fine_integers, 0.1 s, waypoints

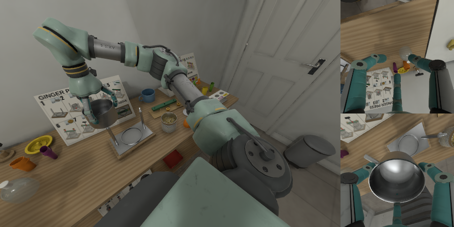R 523 -111 290, 0 0 -100, -91 -42 0, 103, tips 0 -60 148, 51 29 147, -51 29 147. L 440 249 231, 37 3 -93, -15 99 -3, 56, tips 0 36 147, 31 -18 146, -31 -18 147. Base. Head -46 43. Camera 85 -61 593, 50 -53 -69, -72 -69 0
52257,-11085,28999,-26477,16884,54,10286,0,-6032,14756,5127,2869,14720,-5145,2933,14716,43959,24918,23110,-2216,27519,47,5572,0,3614,14675,3070,-1788,14646,-3119,-1781,14689,0,0,0,-8051,7527

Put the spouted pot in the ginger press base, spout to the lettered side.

52253,-11133,29092,-26606,16726,56,8817,0,-3710,14664,1636,1093,14120,-1557,1211,14115,43956,24857,23131,-2252,27497,-101,5560,0,3614,14680,3070,-1829,14695,-3150,-1800,14696,826,-5074,-503,-8051,7527
